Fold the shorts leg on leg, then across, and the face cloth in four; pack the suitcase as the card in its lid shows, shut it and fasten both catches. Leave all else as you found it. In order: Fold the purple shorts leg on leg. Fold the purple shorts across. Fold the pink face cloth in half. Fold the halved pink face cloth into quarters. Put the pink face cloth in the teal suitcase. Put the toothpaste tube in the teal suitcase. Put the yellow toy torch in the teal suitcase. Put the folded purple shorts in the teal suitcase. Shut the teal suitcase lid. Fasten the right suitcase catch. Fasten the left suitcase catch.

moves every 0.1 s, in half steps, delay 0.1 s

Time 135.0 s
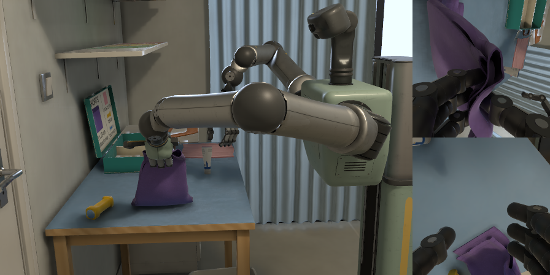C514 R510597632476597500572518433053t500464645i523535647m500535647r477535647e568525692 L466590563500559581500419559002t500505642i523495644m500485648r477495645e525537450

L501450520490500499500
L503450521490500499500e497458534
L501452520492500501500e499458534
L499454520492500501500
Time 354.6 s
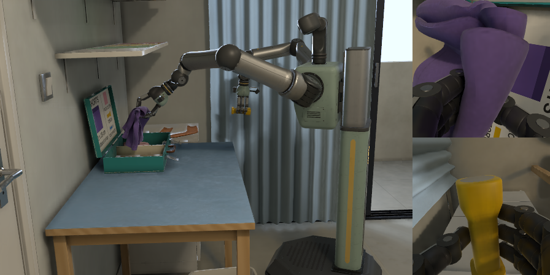C514 R551615872489599509503509400023t500481643i523522646m500522646r477523647e631528869 L424587715422562489439421492004t500509644i523496647m500487649r477479645e522528663

L446524499500500500500
L450524497500500498500
L454526498502500498500
L456526498502500498500
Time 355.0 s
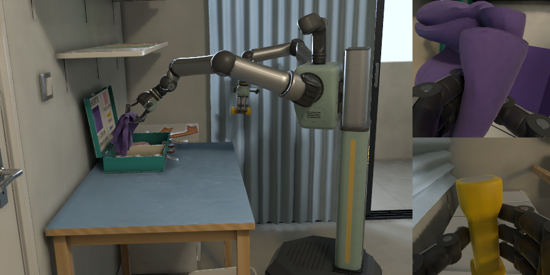C514 R551615872489599509503509400023t500481643i523522646m500522646r477523647e631528869 L414593715423563489438422492004t500509644i523496647m500487649r477479645e520532668

L458522498501500496500
L460518499501500496500
L462512499500500498500
L466510497500500498500
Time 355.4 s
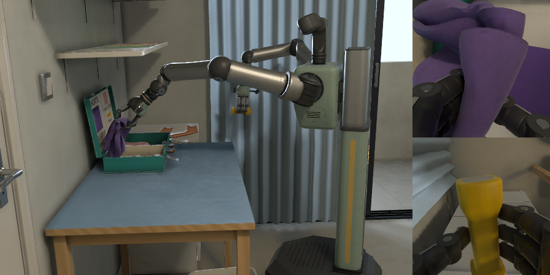C514 R551615872489599509503509400023t500481643i523522646m500522646r477523647e631528869 L403598715425565489435424491004t500509644i523495647m500487649r477479645e516539678

L470508498501500496500e490534543
L484504498e494528527
hold
hold
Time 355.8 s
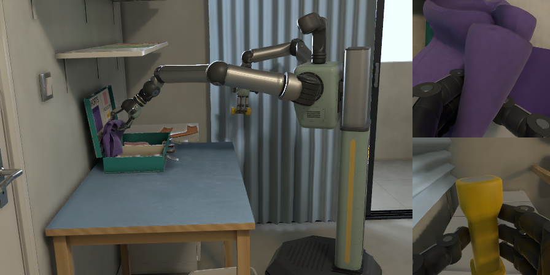C514 R551615872489599508503509400023t500481643i523522646m500522646r477523647e631528869 L399600715427567489433426491004t500509644i523495647m500487649r477479645e515543683

L502494498
hold
hold
hold
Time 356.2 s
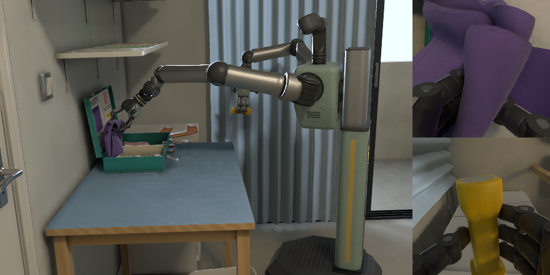C514 R551615872489599508503509400023t500481643i523522646m500522646r477523647e631528869 L398600715426567489434426491004t500509644i523495647m500487649r477479645e515543683

hold
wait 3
L504502499500496502500
L506506499499494504500
L508508499499492504500
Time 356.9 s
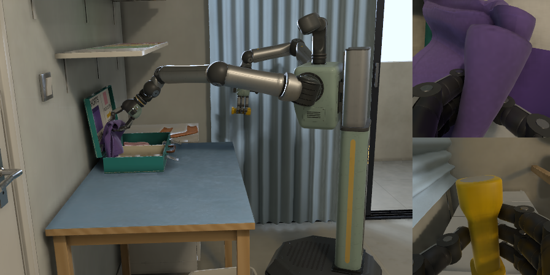C514 R551615872489599509503509400023t500481643i523522646m500522646r477523647e631528869 L399600715426566488435425490004t500509644i523495647m500487649r477479645e515543683

L510508497499490504500
L512510500500492502500
L514512500500494502500
L516514498
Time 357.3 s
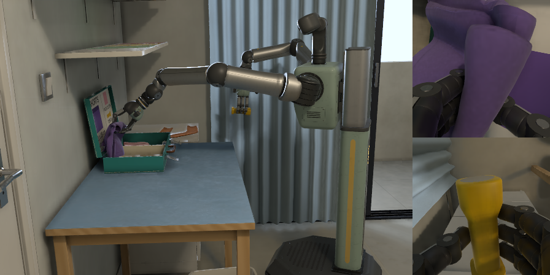C514 R551615872489599508503509400023t500481643i523522646m500522646r477523647e631528869 L400603715426565483437424486004t500509644i523495647m500487649r477479645e515544684

L521516497502502500500
L525518497502504498500
L529518498500504498500
L530518500501506496500
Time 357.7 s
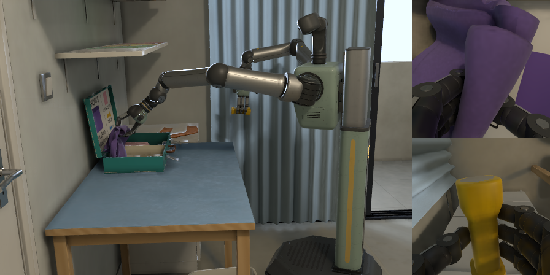C514 R551615872489599508503509400023t500481643i523522646m500522646r477523647e631528869 L405607715426565484437424487004t500509644i523496647m500487649r477479645e515544680

L532520500501508496500
L532522500503508496500
L531522498503506496500
L527522498501506496500
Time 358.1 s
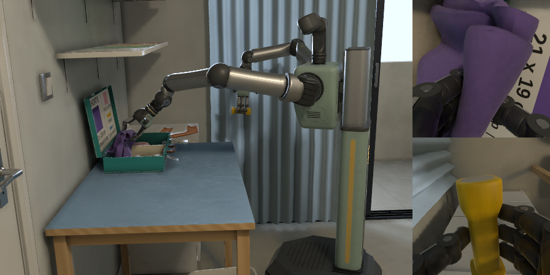C514 R551615872489599508503509400023t500481643i523522646m500522646r477523647e631528869 L412612715427567489434426490004t500509644i523496647m500487649r477479645e516544671

L526522499501508494500
L524522499501508492500
L522522499501506492500
L524524499501506492500
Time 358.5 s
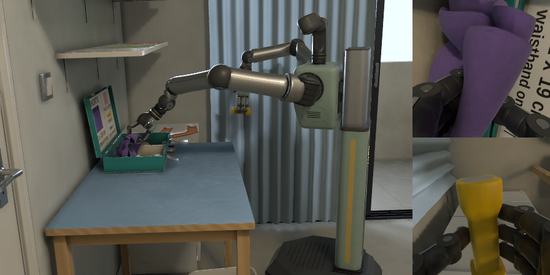C514 R551615872489599508503509400023t500481643i523522646m500522646r477523647e631528869 L416617715429570493430429493004t500509644i523496647m500487649r477479645e516545667

L524524499501506492500
L522522499501506492500
L521522497501506492500
L523522497501506492500
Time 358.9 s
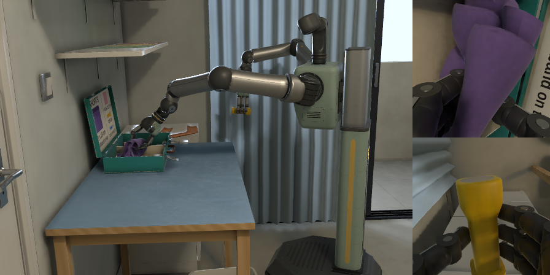C514 R551615872489599508503509400023t500481643i523522646m500522646r477523647e631528869 L421623715433575496426433496004t500508644i523496647m500487649r477479645e516547663

L522520499501504492500
L520518501501504492500
L518518498501504492500
L516516498501504492500e500500502
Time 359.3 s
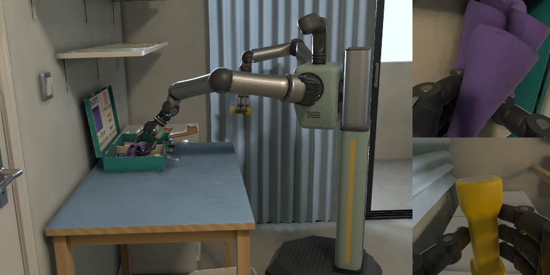C514 R551615872489599508503509400023t500481643i523522646m500522646r477523647e631528869 L425627715437578499422437499004t500508644i523496647m500487649r477479645e517548662

L516516498501502492500
L516512500501502492500
L514512498499502494500
L508506499
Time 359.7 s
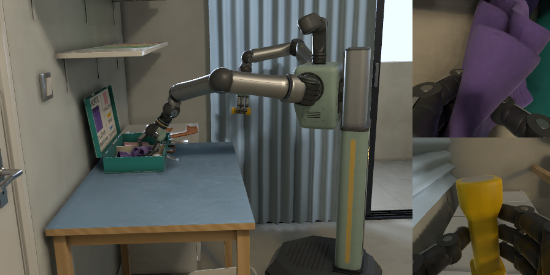C514 R551615872489599509503509400023t500481643i523522646m500522646r477523647e631528869 L428631715442581500419442500004t500508644i523496647m500487649r477479645e517548661

L504502499500500498500
hold
hold
L502500502500500498500
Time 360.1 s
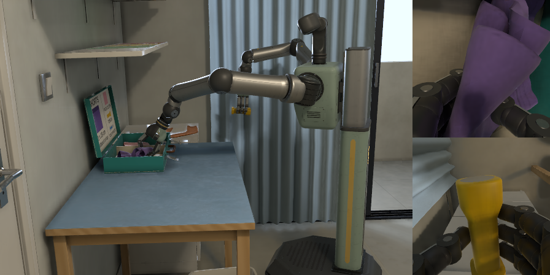C514 R551615872489599509503509400023t500481643i523522646m500522646r477523647e631528869 L429632715443582500418443500004t500508644i523496647m500487649r477479645e517548662

L503502506
L505502511501500496500
L505504511501500494500
L503504508
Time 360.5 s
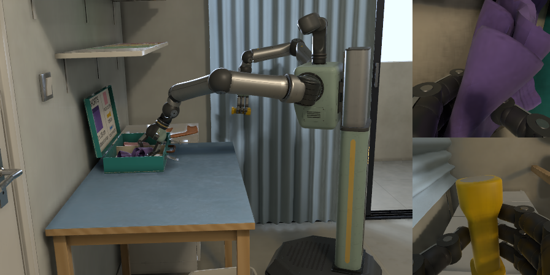C514 R551615872489599509503509400023t500481643i523522646m500522646r477523647e631528869 L429633717445584500416445500004t500508644i523496647m500487649r477479645e516548664

L503502508501500496500
L503500504
hold
hold
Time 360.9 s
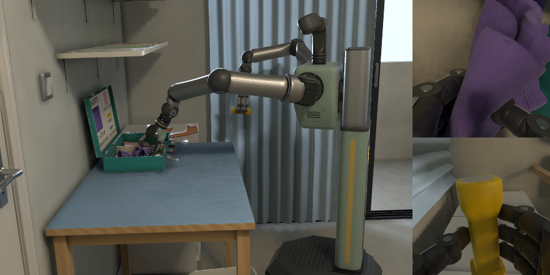C514 R551615872489599508503509400023t500481643i523522646m500522646r477523647e631528869 L429633718447585500415447500004t500508644i523496647m500487649r477479645e516549666

hold
L502498498500500498500t500488494i500507496m500515494r500501500
Ri500493498r500490496 L502498498501500496500t500495498i500501498m500509496r500504501
L502500500499500494500t500506500i500492499m500501497
L504500501499500494500t500506501i500493500r500508501
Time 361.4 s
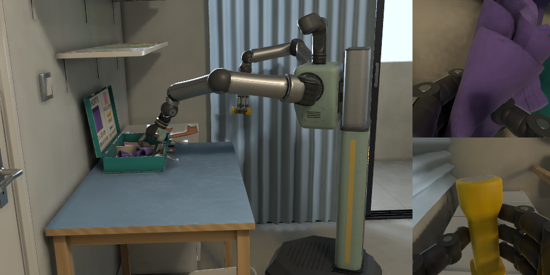C514 R551615872489599509503509400023t500481643i523523646m500522646r477523646e631528869 L430633718449586500414449500005t500509644i523494646m500486649r477481646e516549666

L504498501501500494500t500509501i500490501m500498498r500503501
L503498496501500492500i500494501m500499499r500503501
L504498497501500492500t500509500i500494500m500496499r500497500
L504500499501500492500t500502500i500499500m500499500r500499500
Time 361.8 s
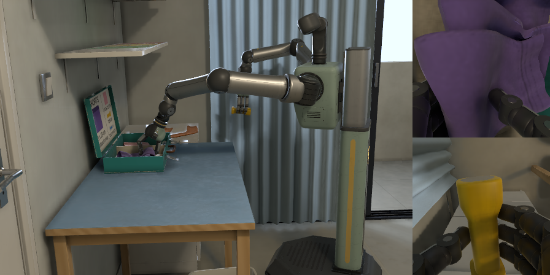C514 R551615872489599509503509400023t500481643i523523646m500522646r477523646e631528869 L430633718454589500411454500016t500518645i523484647m500485646r477485647e515548668

L504500501499500492500t500503500i500497500m500496500r500496500
L502498498499500494500t500501500
L504498499499500494500t500504500i500495500m500494500r500494500
L503498496501500494500t500501500i500499500m500498500r500499500
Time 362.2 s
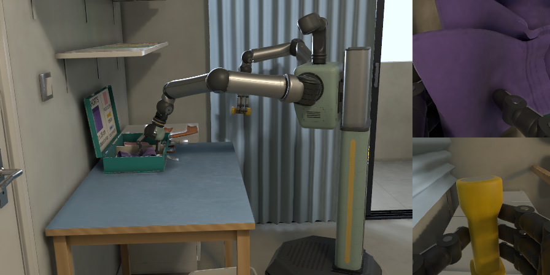C514 R551615872489599508503509400023t500481643i523523646m500522646r477523646e631528869 L431634718458591500409458500021t500521645i523481647m500481646r477481647e515549671

L502498498501500494500t500504500i500496500m500496500r500496500
L502498498501500494500t500506500i500494500m500494500r500494500
Ri500492498m500492498r500491498 Lt500508500i500492500m500492500r500492500
hold
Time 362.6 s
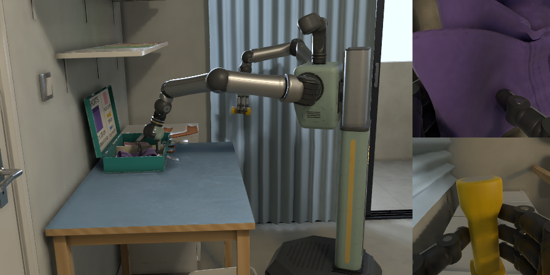C514 R551615872489599509503509400023t500481643i523523646m500522646r477523646e631528869 L431634718463593500407463500032t500525645i523476647m500476646r477476647e514549673

Lt500504500
hold
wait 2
L502498498499500494500
L502498498500500486500t500501500i500499500r500499500
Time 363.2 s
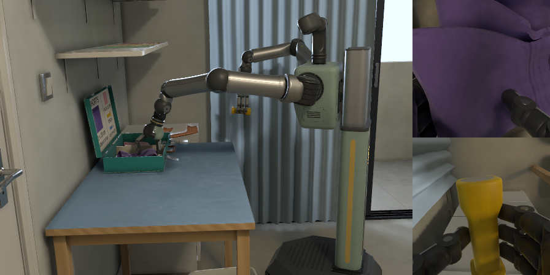C514 R551615872489599508503509400023t500482643i523523646m500522646r477523646e631528869 L431634718463593500407463500041t500530645i523471647m500471646r477471647e514549673

L504496499500500482500
L504496499499500480500
L504494497499500480500
L506492499500500482500m500499500
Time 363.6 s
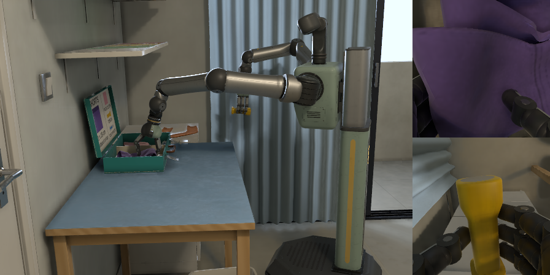C514 R551615872489599509503509400023t500482643i523523646m500522646r477523646e631528869 L431634718475597500403475500042t500531645i523470647m500471646r477470647e514550682

L511490495500500484500
L512486498500500488500
L512472502499500490500
L514464500499500492500t500501500i500499500r500499500
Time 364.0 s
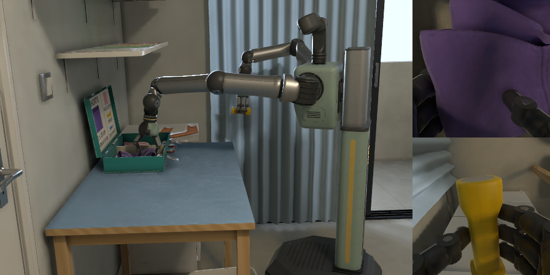C514 R551615872489599509503509400023t500482643i523523646m500522646r477523646e631528869 L433632718487599500401487500043t500531645i523470647m500470646r477470647e515554697

L518464498501500494500e505476505
L525468493e499456466
L529470492500500500500e497454445
L531472494500500502500t500501500m500499500
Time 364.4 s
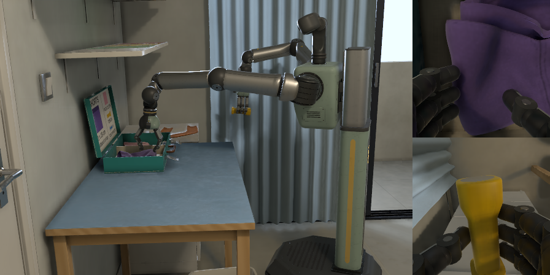C514 R551615872489599508503509400023t500482643i523523646m500522646r477523646e631528869 L435625718491600500400491500044t500532645i523470647m500470646r477470647e516549699

L527472494499500504500
L523472495499500504500
L521472495501500504500
L519470492501500506500t500501500i500499500m500499500r500499500
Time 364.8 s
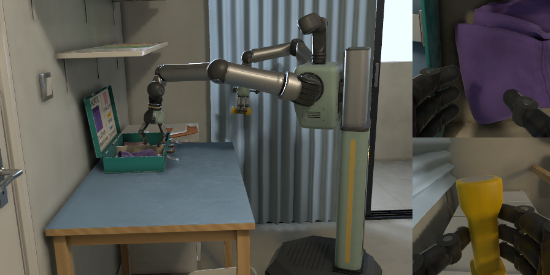C514 R551615872489599508503509400023t500482643i523523646m500522646r477523646e631528869 L440619717488599500401488500045t500532645i523470647m500469646r477470647e516540686

L515472490501500508500
L513474492501500508500
L513476492501500508500
L511478491499500508500
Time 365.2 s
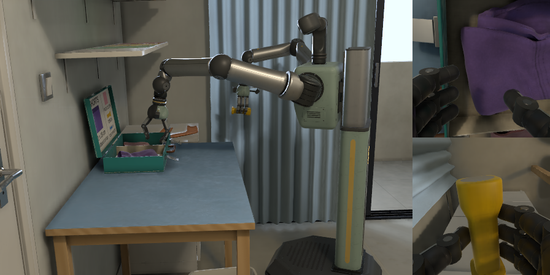C514 R551615872489599508503509400023t500482643i523523646m500522646r477523646e631528869 L443613716483598500402483500046t500533645i523469647m500469646r477469647e518535675

L507480491499500508500
L507482493501500508500
L505490495
hold
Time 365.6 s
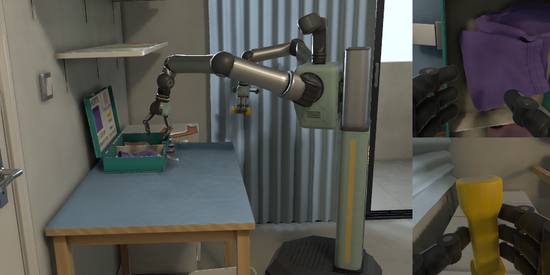C514 R551615872489599508503509400023t500482643i523523646m500522646r477523646e631528869 L445608714476597500403476500046t500533645i523469647m500469646r477469647e519533668

hold
hold
hold
hold
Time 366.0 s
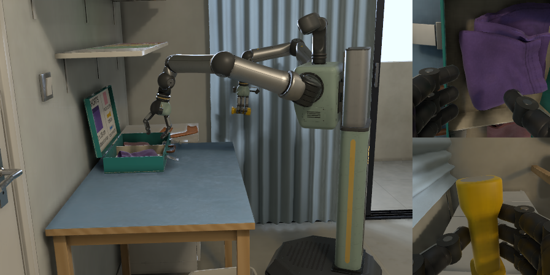C514 R551615872489599508503509400023t500482643i523523646m500522646r477523646e631528869 L445608714476597500403476500046t500533645i523469647m500469646r477469647e519533668

L508492485499500504500t500503500i500497500m500497500r500497500
L514488474499500506500t500501500i500499500m500499500r500499500
L517484464501502506500t500505500i500496500m500496500r500496500e514488459
L517484460501502508500t500501500i500499500m500499500r500499500e520480456
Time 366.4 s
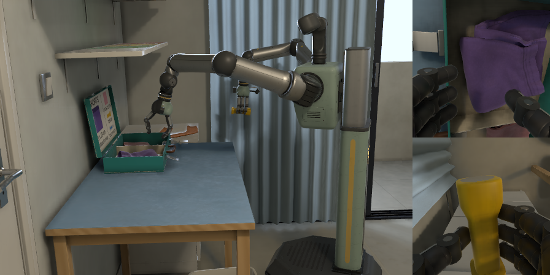C514 R551615872489599508503509400023t500482643i523523646m500522646r477523646e631528869 L446607711473596500404473501049t500534645i523467647m500467646r477467647e520532664

L520482456499500508500t500504500i500496500m500496500r500496500
L522480455499500508500t500501500i500499500m500499500r500499500
L522480453499502508500t500505500i500495500m500496500r500495500
L522480453501502508500t500502500i500499500m500499500r500499500
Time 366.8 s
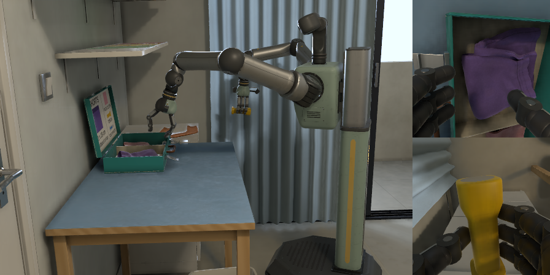C514 R551615872489599508503509400023t500482643i523523646m500522646r477523646e631528869 L450603701467594500406467502054t500537645i523465647m500465646r477465647e526529652

L522480453501502510500t500504500i500496500m500496500r500496500
L520480454499502510500t500501500i500499500m500498500r500499500
L520482456499502508500t500505500i500495500m500495500r500495500
L519482460499500508500t500502500i500499500m500499500r500499500
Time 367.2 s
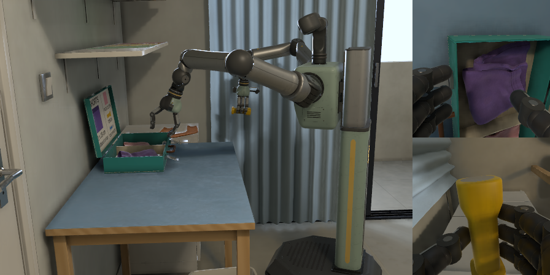C514 R551614872489599508503509400023t500482643i523523646m500522646r477523646e631528869 L454599691460592500408460503060t500540645i523462647m500462646r477462647e532530639

L517484466499500506500t500505500i500496500m500496500r500496500
L514486472499500506500t500507500i500493500m500493500r500494500
L508492483t500509500i500491500m500491500r500491500
hold
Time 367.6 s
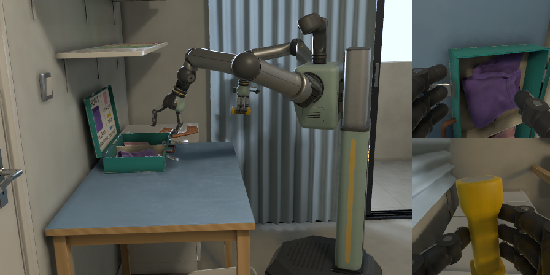C514 R551614872489599509503509400023t500482643i523523646m500522646r477523646e631528869 L456596684456590500410456503072t500545645i523456647m500456646r477456647e537532631

Lt500504500
L502498500
hold
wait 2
L502498500
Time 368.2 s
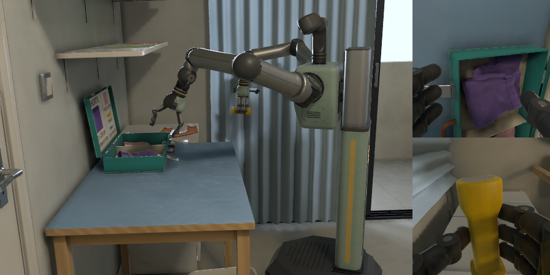C514 R551615872489599509503509400023t500482643i523523646m500522646r477523646e631528869 L456596684456590500410456503081t500550645i523451647m500451646r477451647e537533630

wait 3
B500499503
B500496514
B500492529
B501488544
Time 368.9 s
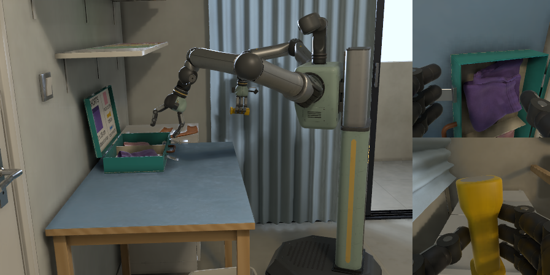C514 R547615870489599508506509401023t500482643i523523646m500522646r477523646e629528869 L458596680456590499410456501081t500550645i523451647m500451646r477451647e539533629

B501486554
B501484563
B501482570
B502481573
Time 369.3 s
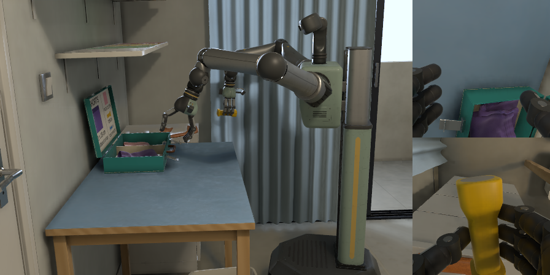C514 R523615856488599506526509404023t500482643i523523646m500522646r477523646e602528871 L474596652457590490412456483081t500550645i523451647m500451646r477451647e565533618

B502481570
B501482567
B501485559
B501488545
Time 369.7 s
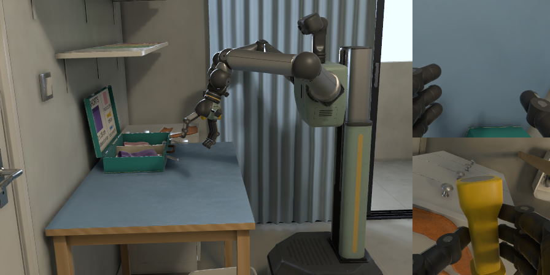C514 R504615840487599504543509410023t500482643i523523646m500522646r477523646e581528869 L493596630460590482416456467081t500550645i523451647m500451646r477451647e585533613

B501492532
B500495519
B500498509
B499496512
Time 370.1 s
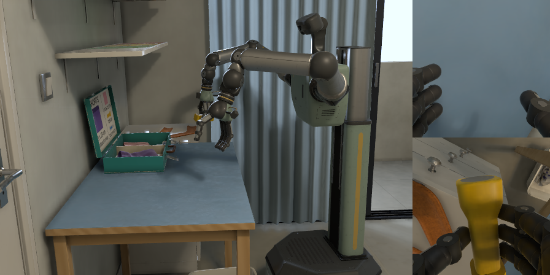C514 R496615831487599503550509414023t500482643i523523646m500522646r477523646e568528866 L502596621461590479419456460081t500550645i523451647m500451646r477451647e599533612

B499492525
B499487539
B500484550
B500481560
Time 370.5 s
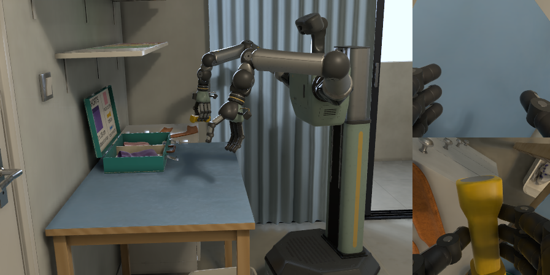C514 R490614822486599501558509419023t500482643i523523646m500522646r477523646e560528864 L514596613463590476423456453081t500550645i523451647m500451646r477451647e608533612

L502498502 B500478568
B499477573
B500477574
B500477573
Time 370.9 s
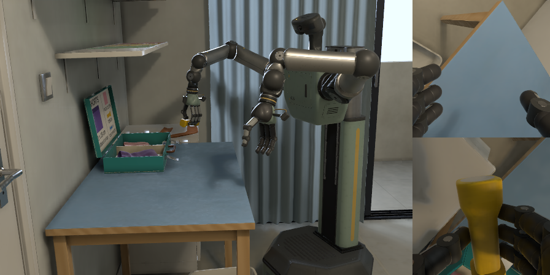C514 R476615798486599498573509432023t500482643i523523646m500522646r477523646e538528854 L544596599469590469434456439081t500550645i523451647m500451646r477451647e635533618

B500477572
B499479565
B499482556
B499486545
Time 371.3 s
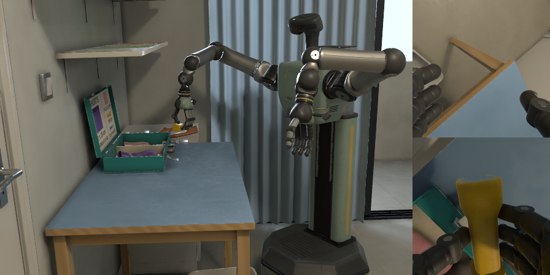C514 R468615773487599496586509449023t500482643i523523646m500522646r477523646e516528840 L575596592476590463448456426081t500550645i523451647m500451646r477451647e662533629

B500490533
B500494521
hold
hold
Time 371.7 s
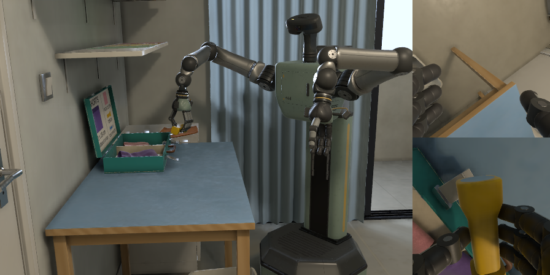C514 R467615761488599495590509457023t500482643i523523646m500522646r477523646e507528830 L589596590480590461455456422081t500550645i523451647m500451646r477451647e674533636

Rm500491497r500492498
hold
hold
R491498505502494500500
R481498506504488501500
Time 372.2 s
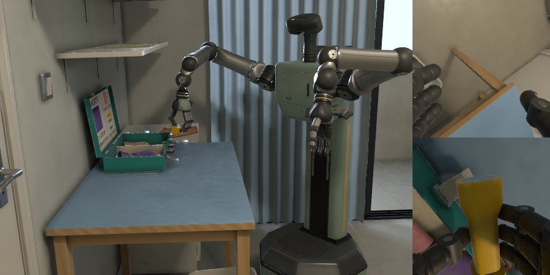C514 R467614761487599495590509457023t500482643i523523646m500522646r477523646e507528830 L589596590480590461455456422081t500550645i523451647m500451646r477451647e674533636

R475500507506484501500
R471500508506482501500
R466500510506480501500
R464500509506480499500
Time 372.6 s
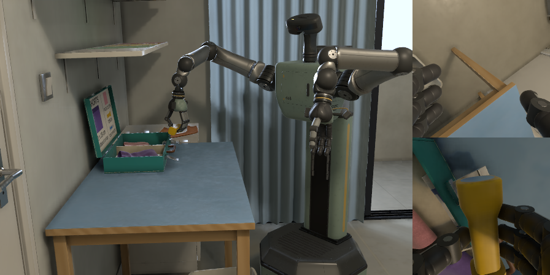C514 R461615763488599497594511467023t500482643i523523646m500522646r477523646e506527827 L589596590480590461455456422081t500550645i523451647m500451646r477451647e674533636

R462502511506480499500
R460502511504482499500
R456502512504482499500
R452504512502480498500e488516468
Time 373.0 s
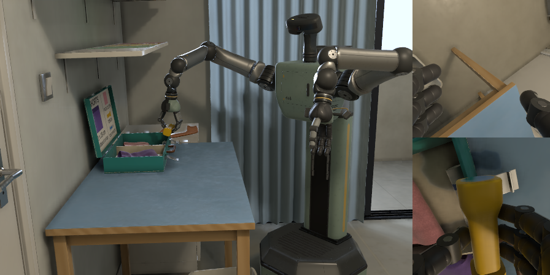C514 R452615765490599500598510483023t500482643i523523646m500522646r477523646e505527821 L589596590480590461455456422081t500550645i523451647m500451646r477451647e674533636

R452506514501480496500e485522464
R452510514501484494500
R456510510501488494500
R465512507501492492500
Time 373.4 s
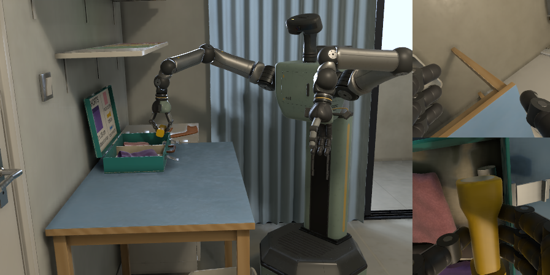C514 R442617768493600500600507496023t500482643i523523646m500522646r477523646e503530815 L589596590480590461455456422081t500550645i523451647m500451646r477451647e674533636

R475518503501496490500
R482526502501498490500
R486530500499500490500
R492528503499500492500
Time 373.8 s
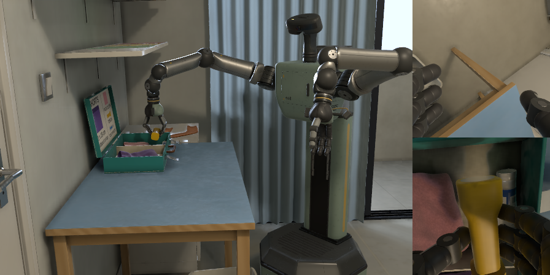C514 R436623768502600500600498500023t500482643i523523646m500522646r477523646e500537801 L589596590480590461455456422081t500550645i523451647m500451646r477451647e674533636

R498516502501500496500
hold
hold
hold
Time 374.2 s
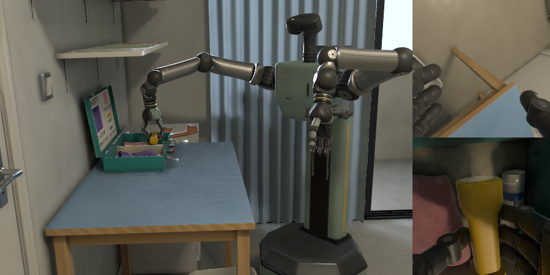C514 R435626768505600500600495500023t500482643i523523646m500522646r477523646e500540798 L589596590480590461455456422081t500550645i523451647m500451646r477451647e674533636

R502504502
R502510502498500498500
R502514502
R500514500500500498500
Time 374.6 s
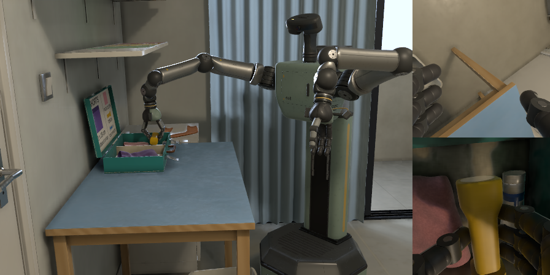C514 R435627768506600500600494500023t500482643i523523646m500522646r477523646e500541798 L589596590480590461455456422081t500550645i523451647m500451646r477451647e674533636

R502516502500500498500
R502518500500500498500
R502516502
R502516502500500498500
